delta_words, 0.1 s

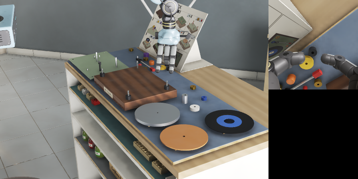R 137 749 1872, 0 100 -4, -24 -4 -97, 32, tips 0 -29 158, 30 122 159, 0 26 160, -30 123 159. Base. Camera 795, -2 42 91, 100 4 0

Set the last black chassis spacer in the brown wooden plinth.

R down 9 tipaway 0 open 1t500500500i500503497m500499500r500503497 B500500500
